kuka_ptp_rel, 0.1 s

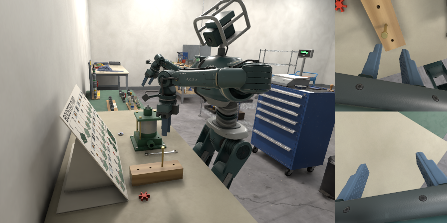R joints 135 113 -113 131 -118 101 -123, 316 -515 255, 35 -35 -87, -71 -71 0, 79. L joints 113 62 -113 116 99 -83 17, 401 273 202, 0 -1 -100, -57 -82 1, 31. Torso joints 432. Base. Camera 638 1021 523, -29 -91 -29, -95 29 4

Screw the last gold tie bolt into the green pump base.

L: PTP_REL {A1 -0.05, A2 0.64, A3 -0.08, A4 0.03, A5 -0.61, A6 0.16, A7 0.65}
